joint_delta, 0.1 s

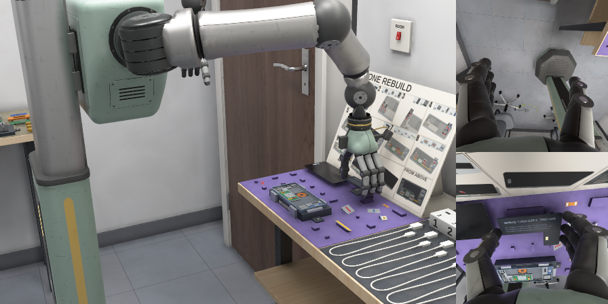R joints 97 24 -124 77 -61 12 -124, 606 -199 44, 0 -2 -100, -1 -100 2, 102, tips 0 -63 145, 23 57 147, 0 57 146, -23 58 147. L joints 149 67 -137 133 -84 21 -122, 380 349 254, 0 0 -100, 0 -100 0, 126, tips 0 76 145, 23 -74 147, 0 -74 147, -23 -74 147. Torso joints 708. Base. Camera -225 -1324 632, 36 87 -34, 92 -40 -4

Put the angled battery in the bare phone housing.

R525535504615497462564485t500505501i500497500m500497501r500497500 L501500500501500500500500 B500500500
